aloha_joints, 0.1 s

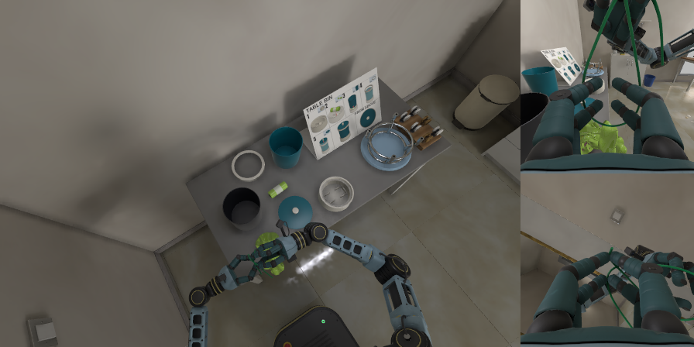R joints 38 35 -35 101 134 -46 83, 498 -2 381, 9 98 17, 48 11 -87, 0, tips 18 -3 129, 19 10 130, -19 8 128, -19 -8 128. L joints 42 35 -45 83 138 -60 6, 517 19 260, -1 -100 0, -100 1 0, 11, tips 19 14 131, 19 -14 131, -19 -14 131, -19 14 131. Torso joints 668. Base. Camera 367 -28 1313, 38 -14 -91, -52 -85 -9
[0.727, 0.604, -0.788, 1.440, 2.405, -1.048, 0.102, 0.10, 0.019, 0.014, 0.131, 0.019, -0.014, 0.131, -0.019, -0.014, 0.131, -0.019, 0.014, 0.131, 0.671, 0.608, -0.611, 1.766, 2.336, -0.805, 1.447, 0.00, 0.018, -0.003, 0.129, 0.019, 0.010, 0.130, -0.019, 0.008, 0.128, -0.019, -0.008, 0.128, 0.668, 0.000, 0.000, 0.000]

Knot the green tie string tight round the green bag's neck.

[0.733, 0.566, -0.809, 1.451, 2.374, -1.003, 0.119, 0.10, 0.019, 0.013, 0.131, 0.019, -0.014, 0.131, -0.019, -0.014, 0.131, -0.019, 0.014, 0.131, 0.669, 0.605, -0.609, 1.764, 2.335, -0.809, 1.435, 0.00, 0.019, 0.003, 0.126, 0.019, 0.002, 0.127, -0.019, 0.003, 0.126, -0.019, -0.002, 0.126, 0.668, 0.000, 0.000, 0.000]
